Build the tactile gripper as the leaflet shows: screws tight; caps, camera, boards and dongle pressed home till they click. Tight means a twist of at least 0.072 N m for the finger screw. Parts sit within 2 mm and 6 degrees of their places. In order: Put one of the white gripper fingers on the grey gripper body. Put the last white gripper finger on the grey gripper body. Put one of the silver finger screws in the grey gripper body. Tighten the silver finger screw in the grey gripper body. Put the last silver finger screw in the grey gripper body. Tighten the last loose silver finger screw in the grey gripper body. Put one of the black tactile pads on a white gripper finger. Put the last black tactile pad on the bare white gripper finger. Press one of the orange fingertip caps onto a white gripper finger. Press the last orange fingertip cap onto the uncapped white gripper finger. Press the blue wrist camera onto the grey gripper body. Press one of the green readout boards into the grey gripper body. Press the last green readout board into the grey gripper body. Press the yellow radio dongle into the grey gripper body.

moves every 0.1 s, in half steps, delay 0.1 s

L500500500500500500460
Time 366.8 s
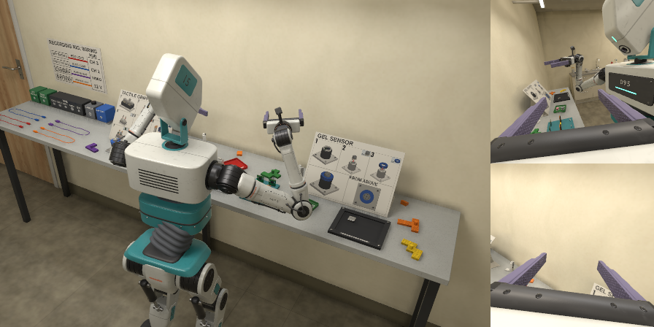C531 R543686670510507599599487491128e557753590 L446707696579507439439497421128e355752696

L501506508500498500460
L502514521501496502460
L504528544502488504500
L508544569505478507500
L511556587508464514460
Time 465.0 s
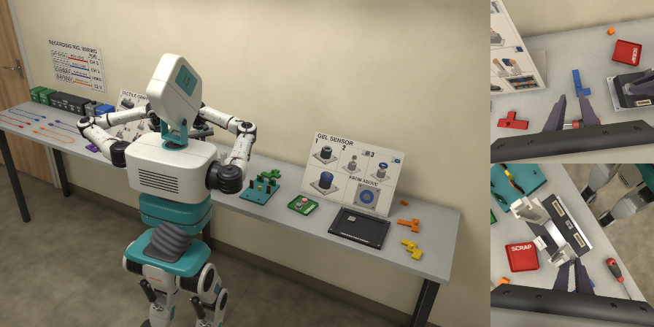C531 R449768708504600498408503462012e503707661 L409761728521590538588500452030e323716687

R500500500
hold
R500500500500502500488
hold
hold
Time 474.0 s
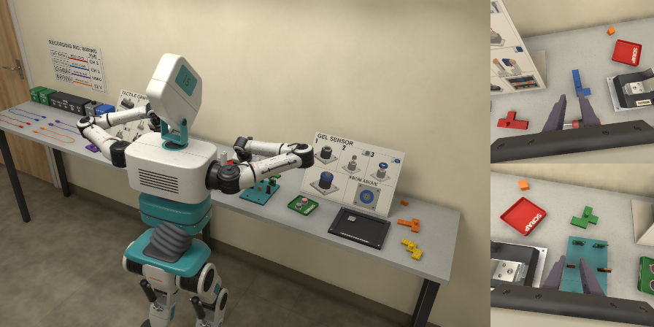C531 R512781683521590538588500452035e559708615 L409761728521590538588500452030e323716687

hold
hold
hold
hold
R500486500
R500468500500498500500
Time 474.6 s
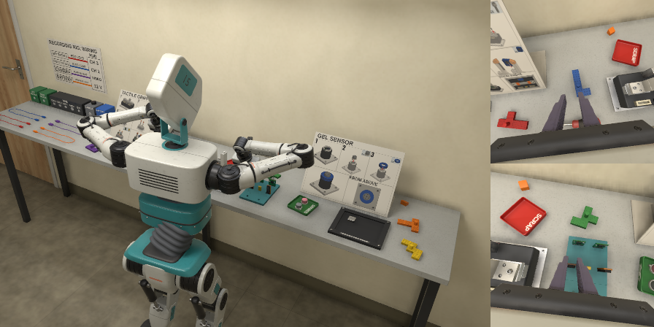C531 R512780683521590538588500452021e559708615 L409761728521590538588500452030e323716687

R494442502500494500500
R486420508500488500500e495460493
R475406513498474501500e492454492
R466400517498462501500e493458490
R458398518500448500500
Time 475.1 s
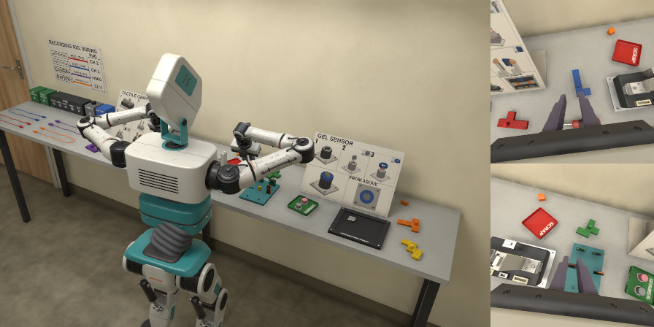C531 R507758686513590541595500469021e558698612 L409761728521590538588499452030e323716687

R450400521500436500500
R445404524500428500500
R437410525500424500500
R426416525500422500500
R418426526500422500500
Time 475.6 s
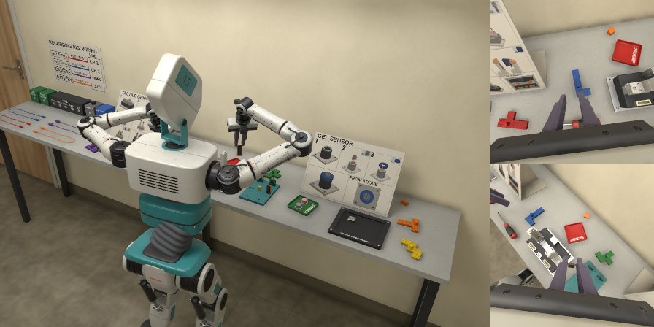C531 R491732692485590540594500534021e554692616 L409761728521590538588500452030e323716687

R409440530500424500500
R402454531503428501500e446486573
R399476533503438501500e439488572
R399498533503452501500
R412528529503466501500
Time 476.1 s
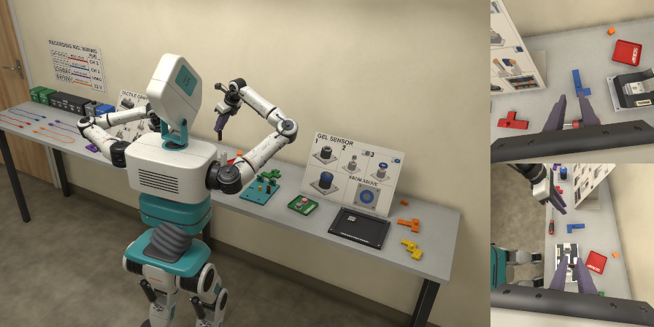C531 R465723700465590524557500582021e539689636 L409761728521590538588500452030e323716687

R431550523503480501500
R464552513501492502500
R487540506501498502500
R500522500
hold
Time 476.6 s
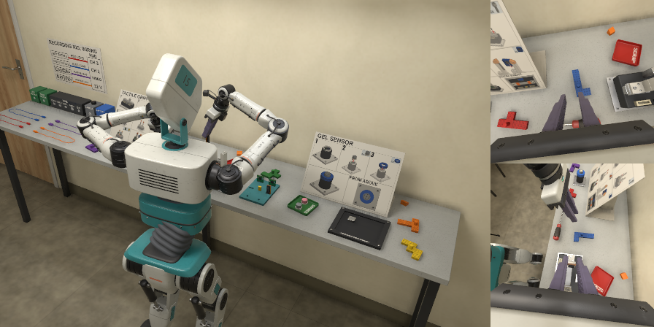C531 R455733704461590521549500587021e535695642 L410761728521590538588500452030e323716687

hold
R500500500
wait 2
R500508500
R501514502500498500500
R501518502
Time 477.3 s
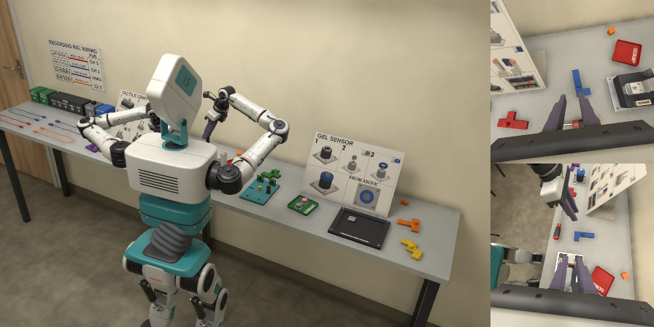C531 R455735704462590521548500588021e535695642 L409761728521590538588499452030e323716687

R500518500
R499516498
R500514500
R500508500
hold
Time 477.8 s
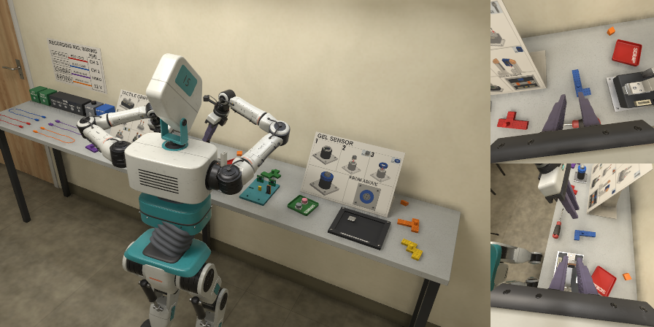C531 R455739704461590521548500588021e536697642 L409761728521590538588499452030e323716687

hold
R500512500
R500526500
R500536500
R500538500500502500500
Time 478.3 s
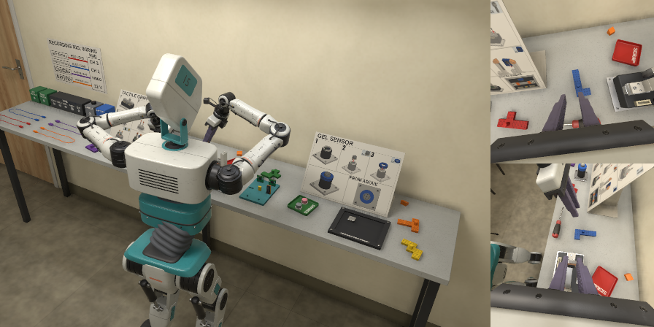C531 R455744704461590521548500588021e537700642 L409761728521590538588500452030e323716687

R500530500
R500518500
hold
hold
hold
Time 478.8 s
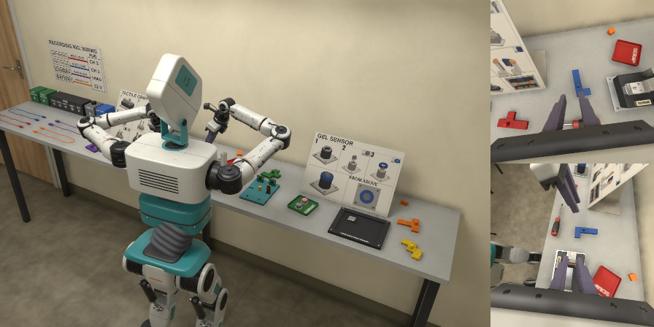C531 R455748704462590522549500587021e538702642 L409761728521590538588500452030e323716687

R500500500500500500515
R500500500500500500506
hold
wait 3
R500492500
R500478500
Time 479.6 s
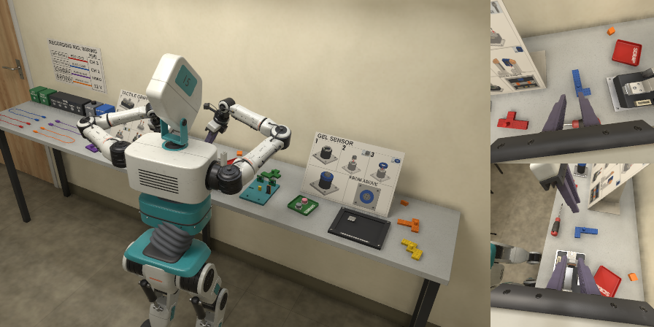C531 R455748704462590521549500587027e538702642 L409761728521590538588500452030e323716687

R506462498
R517450495500504500500
R534452492500508500500
R549464488500512500500
R556478485500518500500
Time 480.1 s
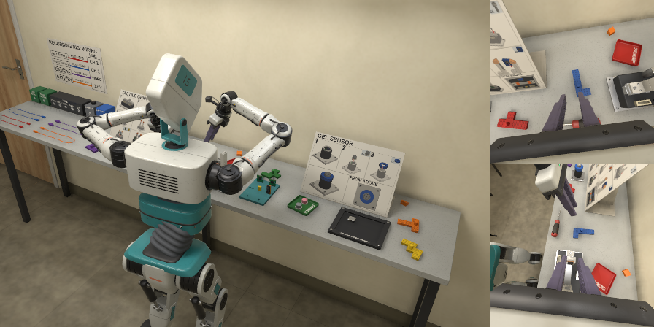C531 R460737703462590523552500585027e541697638 L409761728522590538588499452030e323716687

R560490483500522500500e538490456
R565500483500526500500
R568506482497528499500
R570514481497528499500
R569520479500528500500
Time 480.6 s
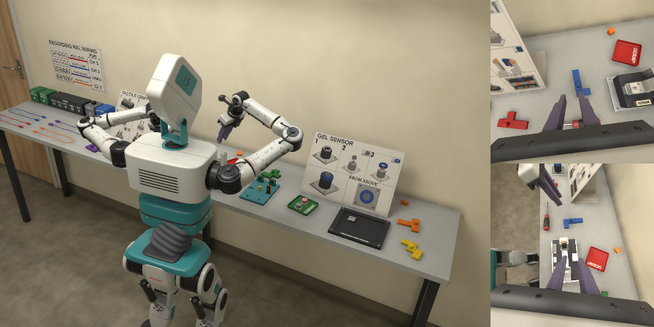C531 R478736698469590531570500571027e551697625 L409761728522590538588499452030e323716687

R571528478500526500500
R577534476499524498500
R569534479499518498500
R549524483498510501500
R528514490
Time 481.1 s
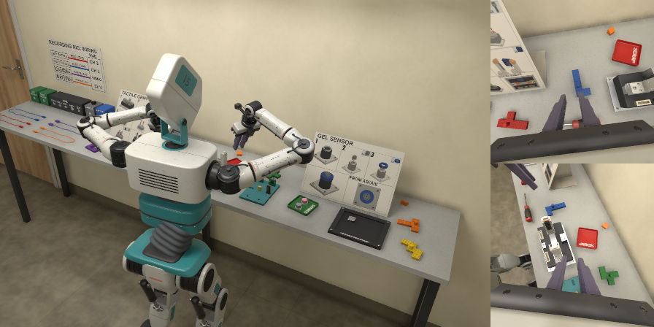C531 R497744692476590537584500555027e560703610 L410761728522590538588499452030e323716687

hold
hold
hold
R500500500
B499500499
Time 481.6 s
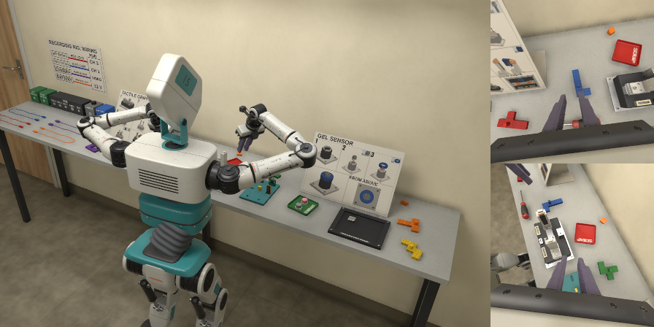C531 R499745691476590537584500554027e560703609 L409761728521590538588499452030e323716687

B492500492
R500500500 B480500479
R500498496 B465501465
R501498493502500499500 L502496495 B453502453
B444503444
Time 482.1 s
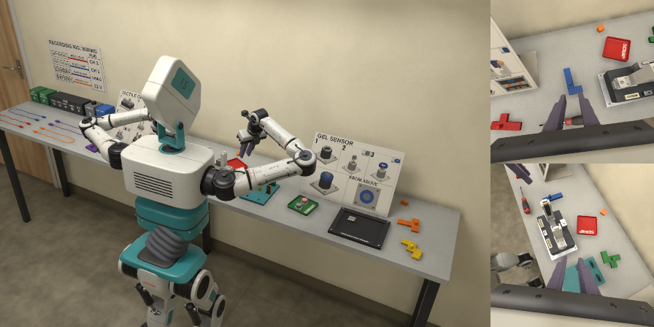C531 R502745671480590539589500546027e555703584 L417761716525590536583499444030e327716684

R499498498 B441503440
B441503440
B446503444
B454503453
B465502465
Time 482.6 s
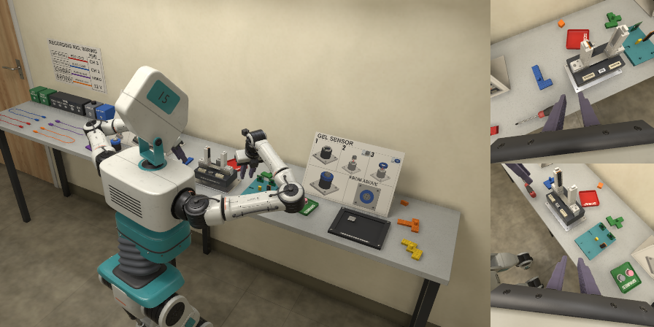C531 R502745626489590543597500526027e536703530 L429760688532590530569500427030e334716677

B479501478
R502502504 B493500490
R502502506 L500504504500500500500 B501500488
B502500475
L502500499 B500500458
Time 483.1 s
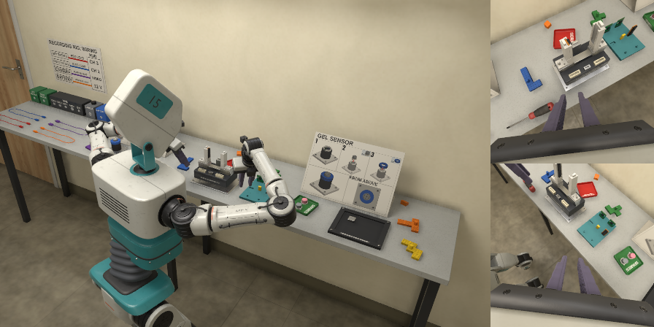C531 R504745616492590543598500519027e530703517 L435761683534590527563500422030e339716678

R500500496 B499499445
B499499436
L502500499 B500500432
R499500498 B500500432
B500500438
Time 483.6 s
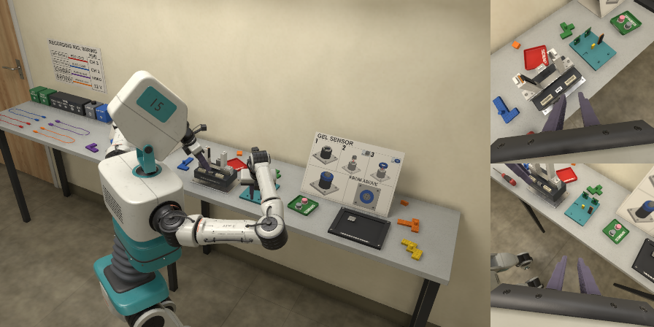C531 R515745589502590544600500495027e517703487 L464761671540590519543500410030e371716689

B500500447
R501500502 B500500460
L499500503 B500500476
R499500503
L497500503
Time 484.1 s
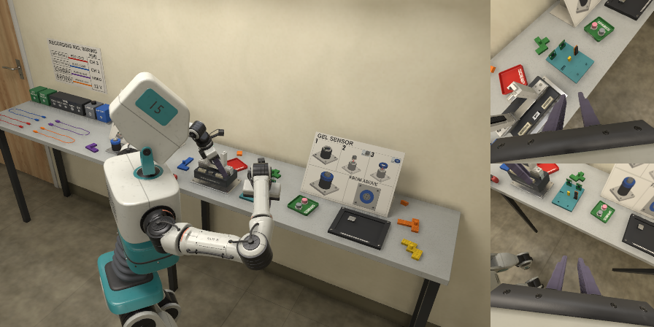C531 R519745574508590543598500482027e508703473 L479761662542590514531500405030e388716692

R499500503
hold
hold
hold
hold
L516500502500498500505
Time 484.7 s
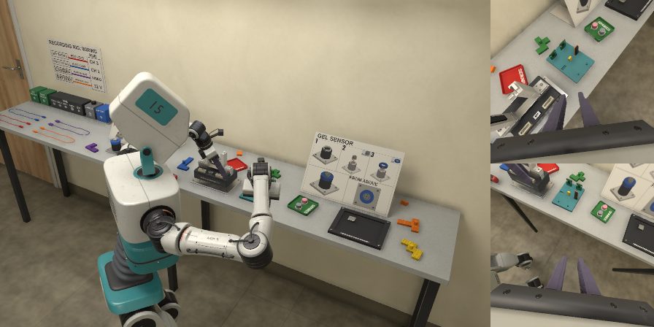C531 R519745575508590543598500483027e508703473 L478761663542590514532500405030e387716692

L533500506500496500500
L556500509500492500500
L571500513501486497500
L575500513501478497500
L573498512501470497500
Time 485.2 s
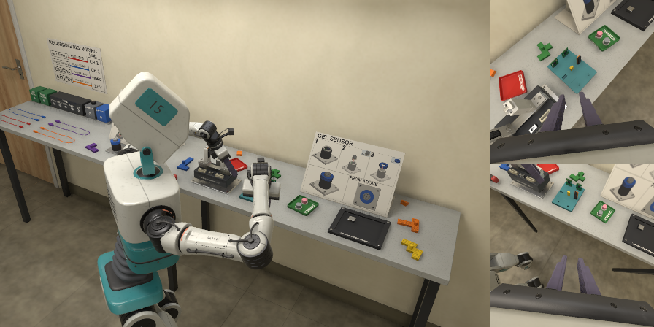C531 R519745575508590543598500483027e508703473 L493761665540590518542499409035e403717690

L571496513503466497500
L572498515505464496500
L570502516503464497500
L569506514503464497500e574488464
L566510513505464496500e572494460
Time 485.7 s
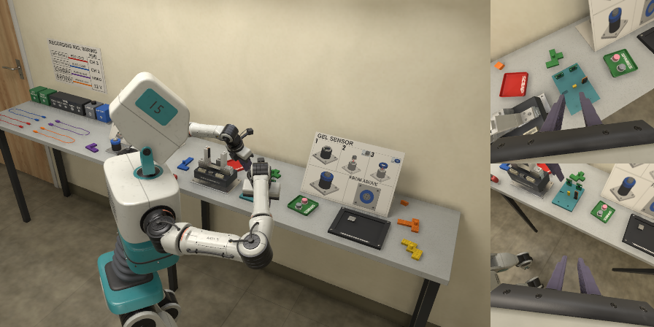C531 R519745575508590543598500482027e508703473 L513761669533589532569500428035e425715682

Re500500500 L566512513505464496500e572500454
L566526513503468497500
L567538515503472497500
L557552511503478497500
L540566507501486497500
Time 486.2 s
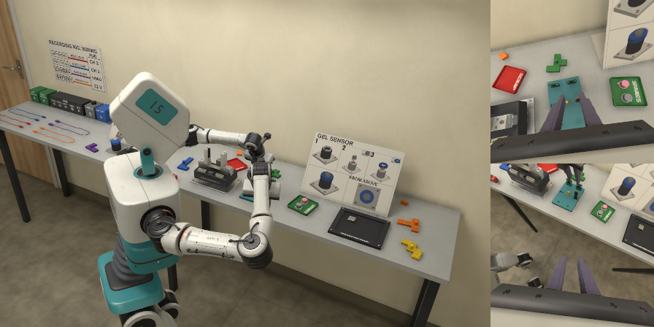C531 R519745575508590543598500482027e508703473 L530770672524587543587500450035e443717668

L519558505
L505542502
L500520500
hold
hold
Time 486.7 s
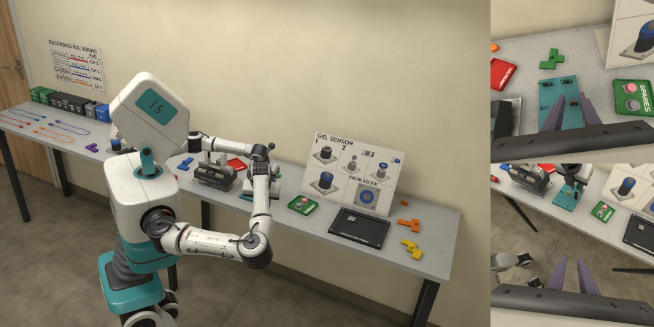C531 R519745575508590543598500483027e508703473 L532779672524587544588500453035e445722665

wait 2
L499504498
L499506498
L499508498
L500508500
hold
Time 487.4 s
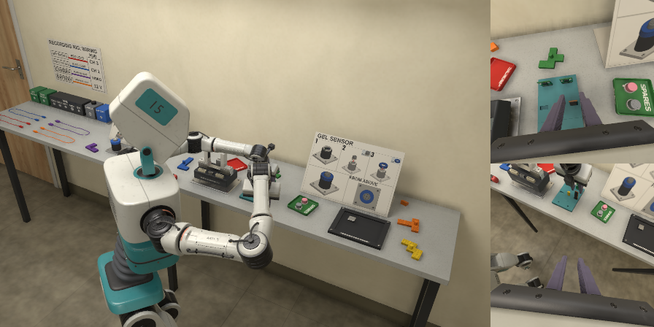C531 R519745575508590543598500483027e508703473 L532780672524587544588500452035e444723666

L500502500
L500500500500502500465
hold
hold
hold
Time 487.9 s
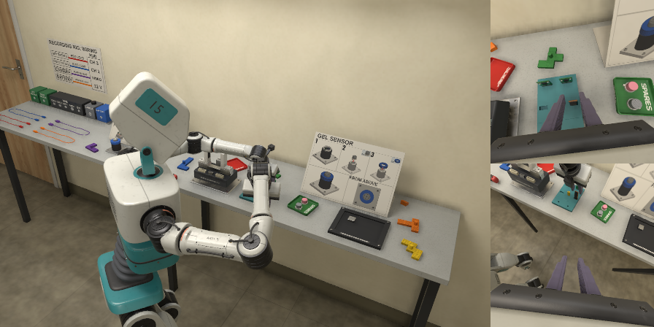C531 R519745575508590543598500483027e508703473 L532781672524587543588500452029e444723666

hold
hold
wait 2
L499486498
L499466498
L500440500500506500500
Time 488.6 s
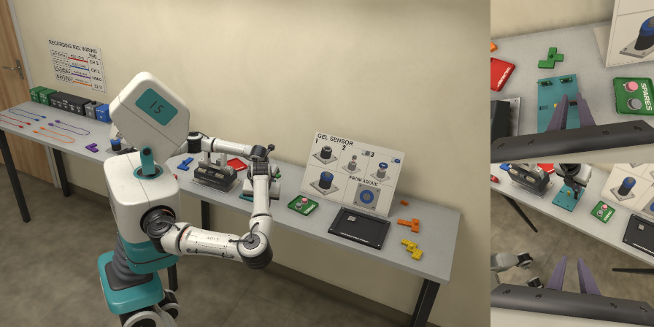C531 R519745575508590543598500483027e508703473 L532779672524587543587500452020e444721666

L496418502501512502500
L484404509502526499500
L469402513500540500500
L455406522500556500500
L447414523498568501500
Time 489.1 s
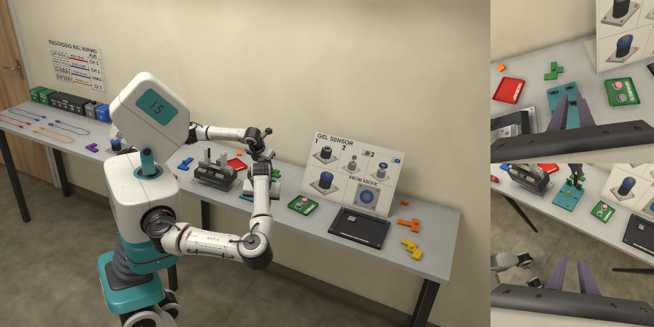C531 R519745575508590543598500483027e508703473 L528755674535586537573500432020e432711676

L438422522499576503500
L432424525501578502500
L426430525498580501500
L420436526498580501500
L414444528498578501500
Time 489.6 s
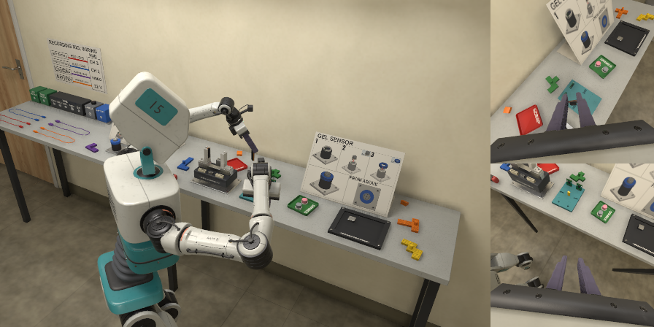C531 R519745575508590543598500483027e508703473 L509734681550586505510500401020e407709688

L410450528498574501500
L404462530501564502500
L401478534501550502500
L415508530499534503500
L434536524499520503500
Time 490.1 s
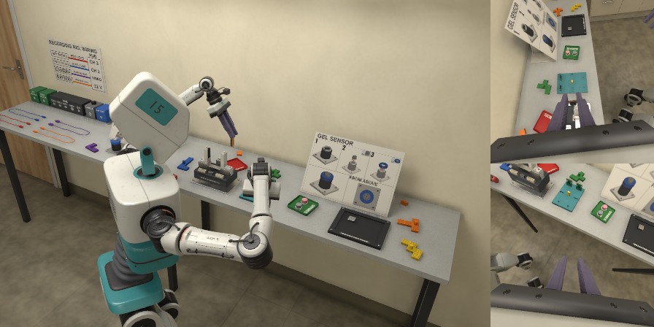C531 R519745575508590543598500483027e508703473 L485724689545586478454501411020e393710691

L462548514499510503500
L485542506
L498524501
hold
L500500500
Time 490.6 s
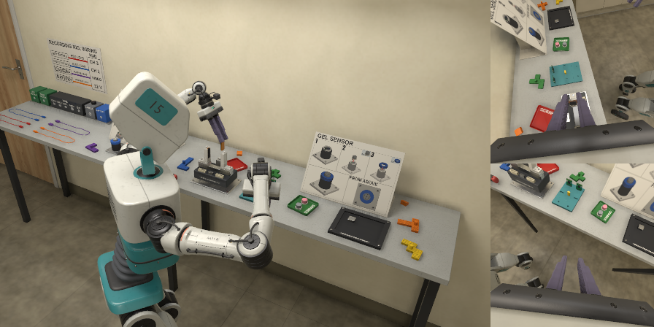C531 R519745575508590543598500483027e508703473 L478733692542587474448500414020e387713692

hold
hold
L501506502
L501514502
L501518502502502499500
L500518500
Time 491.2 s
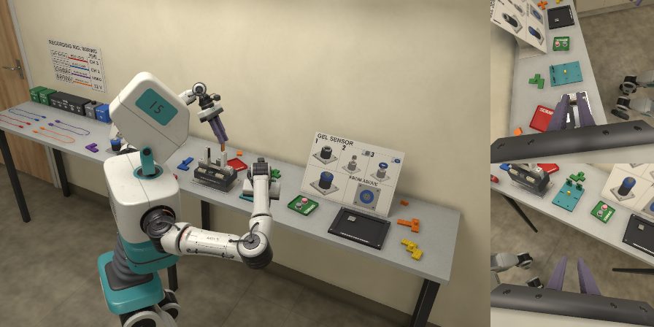C531 R519745575508590543598500483027e508703473 L478736692543587474448500415020e386714692

L500516500
L500516500
L500516500498500501500
hold
hold
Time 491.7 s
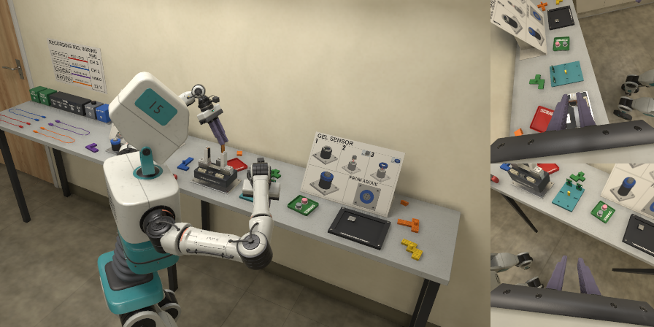C531 R519745575508590543598500483027e508703473 L478737692544586474448502415020e384715692

L500510500
L500504500
L500496500
L500490500
L500490500
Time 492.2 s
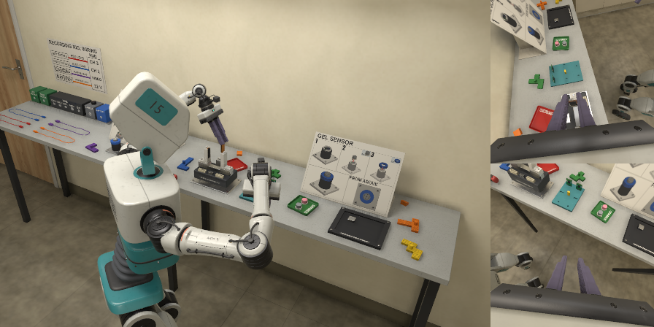C531 R519745575508590543598500483027e508703473 L478736692543586474448500415020e386714692

hold
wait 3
L500508500
L500514500
L500516500
L500516500
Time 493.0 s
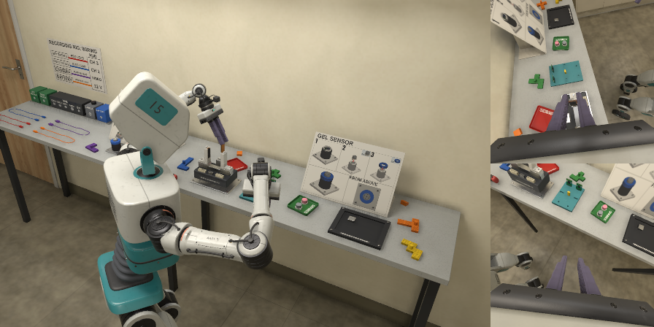C531 R519745575508590543598500483027e508703473 L478737692543586474448501415020e385715692

hold
hold
hold
L501510502
L501504502
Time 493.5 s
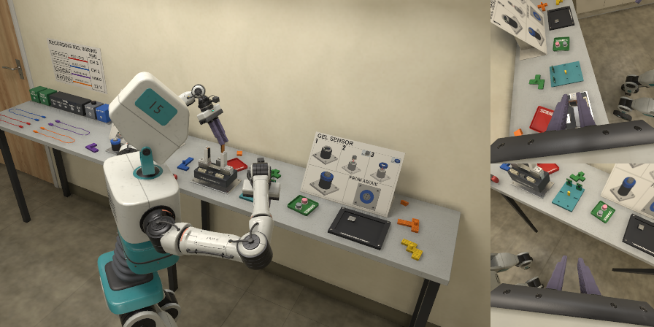C531 R519745575508590543598500483027e508703473 L478737692544586474448501415020e385715692

L500496500
L500490500
L500490500
hold
hold
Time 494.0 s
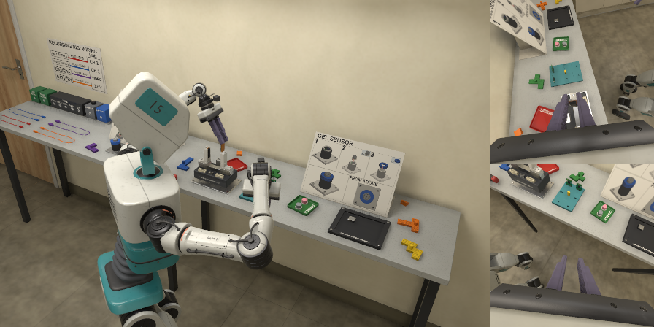C531 R519745575508590543598500483027e508703473 L478735692543586474448500415020e386714692

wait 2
L502506499500498500500
L502514499
L502518499
L500516500
hold
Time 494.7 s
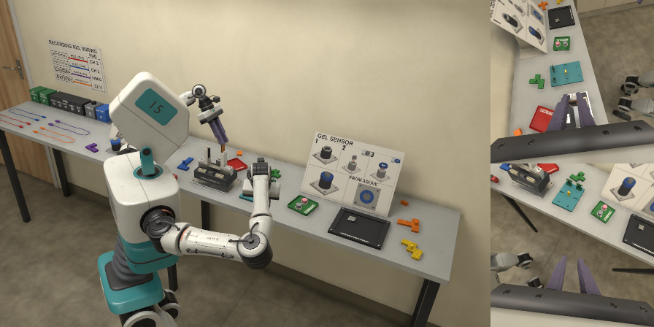C531 R519745575508590543598500483027e508703473 L478737692544586475449501414020e385715692

hold
L500510500
L500502500
L500496500e506490499
L500490500499500503500
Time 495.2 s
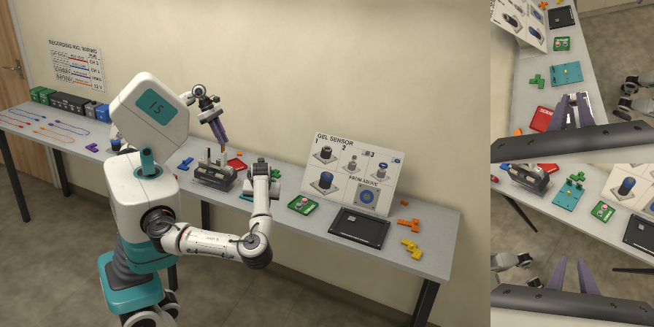C531 R519745575508590543598500482027e508704473 L478737692543587474449500414020e385714692

hold
L500496500
hold
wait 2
L498506501
L497514503
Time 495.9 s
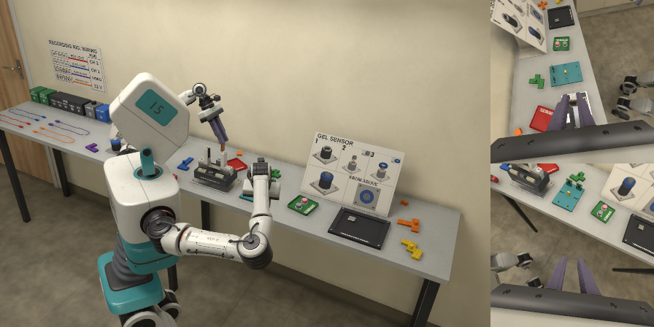C531 R519745575508590543598500483027e508704473 L478736692543587474449500414020e386714691

L497516503
L498516501
hold
hold
hold
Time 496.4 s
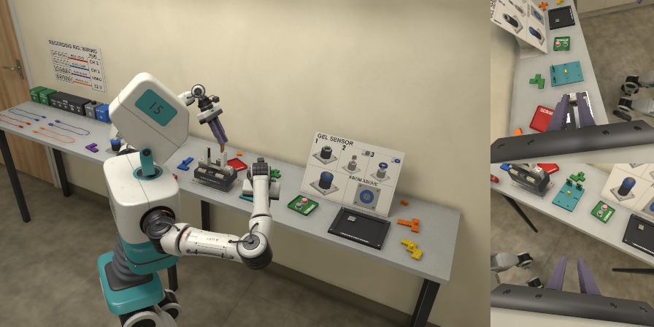C531 R519745575508590543598500483027e508704473 L478737692544586475449501414020e384714691

L500510500
L500502500
L498496501
L498490501
L500490500
hold
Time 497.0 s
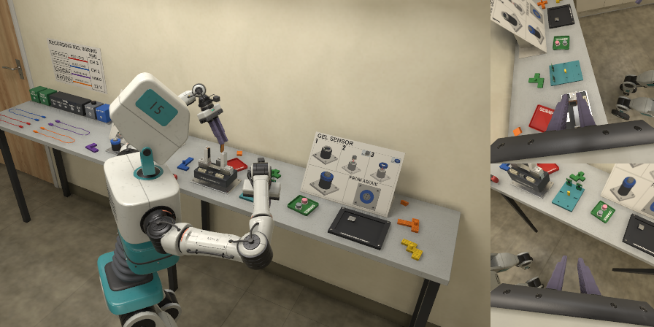C531 R519745575508590543598500483027e508704473 L477735692543587474449500414020e386714691

hold
hold
hold
L501506497
L502512495
L501516497
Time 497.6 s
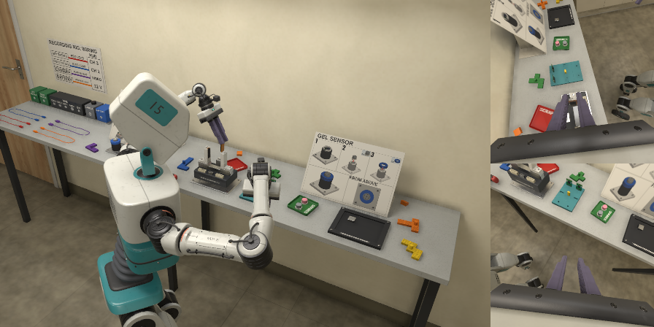C531 R519745575508590543598500483027e508704473 L478736692543587474449500414020e385714692

L500516500
hold
hold
L500510500
L500502500
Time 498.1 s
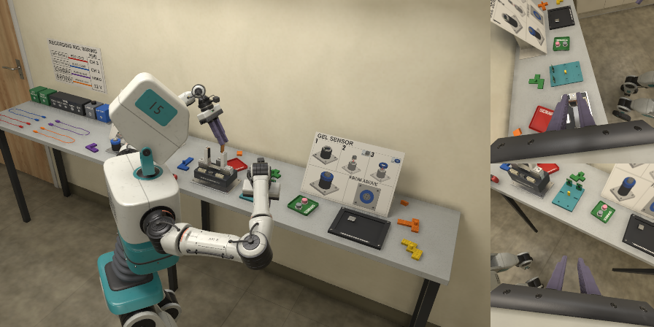C531 R519745575508590543598500483027e508704473 L478737692544586474449500414020e385714692

L498496501
L498490501
L500490500
hold
hold
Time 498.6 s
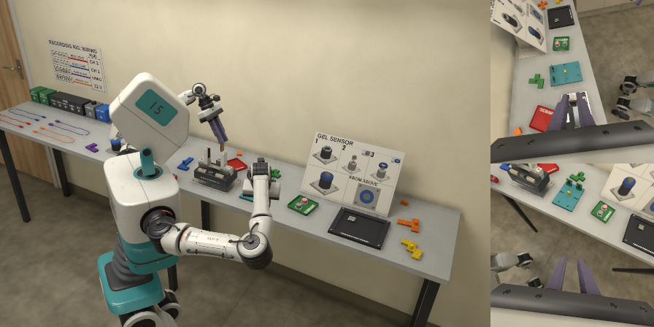C531 R519745575508590543598500483027e508704473 L478735692543587474449500414020e386714691

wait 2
L501506502
L502512504
L502516504
L501516502
L500516500500500500500
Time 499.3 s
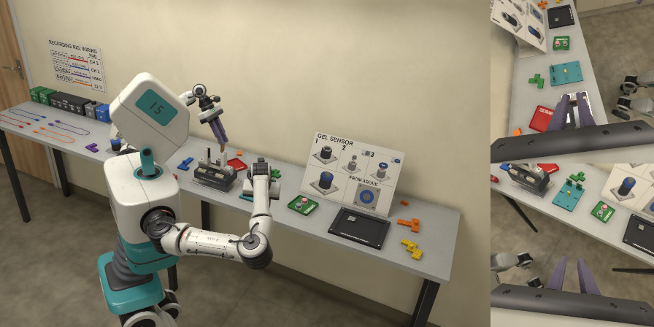C531 R519745575508590543598500483027e508704473 L478737692543586474449500414020e385714692

hold
hold
hold
L501510502
L501502502
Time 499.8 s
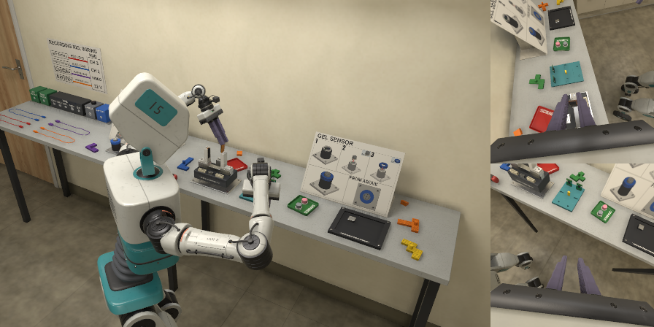C531 R519745575508590543598500483027e508704473 L478737692544586474448501414020e385714692

L501496502
L500490500
L500488500
L500494500
hold
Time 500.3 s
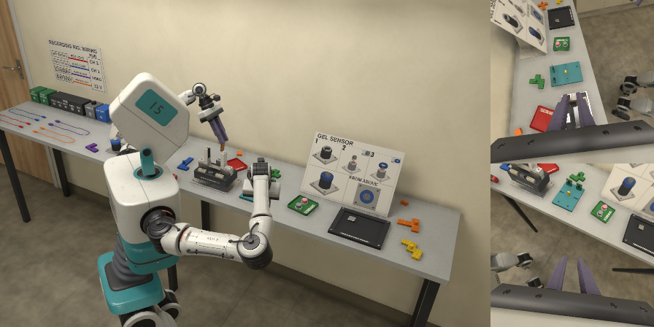C531 R519745575508590543598500483027e508704473 L478735692543586474448500414020e386714691

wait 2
L500500500499500498500
L498500501496500495500
L497500499493500494500
L497500499492500492500
L500500500495500493500
